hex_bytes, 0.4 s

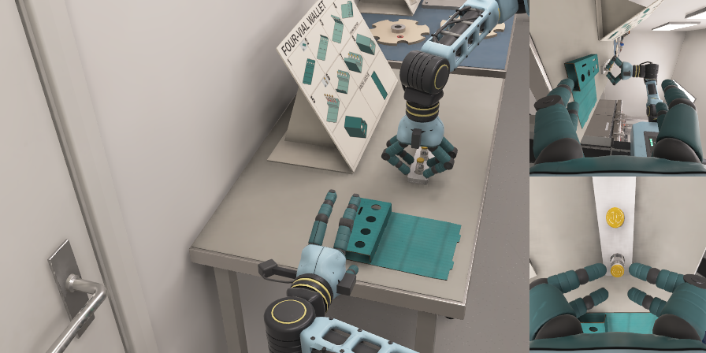R 243 744 1035, 0 100 0, 92 0 -38, 24, tips 19 -20 109, 19 20 109, -19 20 109, -19 -20 109. L 67 655 759, 38 9 92, 3 -100 8, 112, tips 19 66 131, 19 -66 131, -19 -67 131, -19 66 131. Base. Camera 765, -5 57 82, 100 8 0

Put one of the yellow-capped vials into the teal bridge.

800800800800800800E5580085C8018007B38028007B080280085A801800800800800800800000800800800800800800800800800800800800800800800
